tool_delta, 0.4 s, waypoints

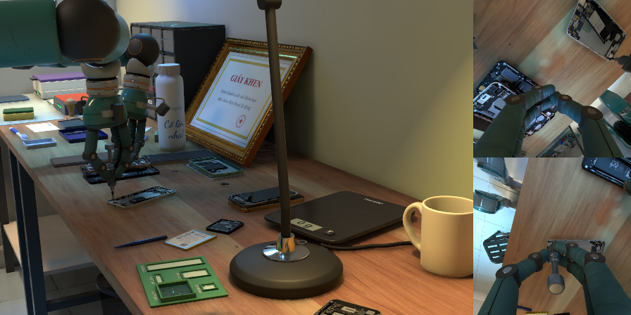R -251 326 1204, 1 100 0, 63 0 78, 4, tips 0 -11 144, 12 10 146, -12 11 146. L -250 339 1356, -20 95 -24, -34 -29 -89, 0, tips 0 5 145, 12 -3 147, -12 -5 146. Base. Camera 391, -1 25 97, 100 2 0

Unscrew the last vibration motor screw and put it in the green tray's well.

R500499502501500492496t500521489i500484492m500482492 L500500500t500498500i500502499m500501499 B500500500
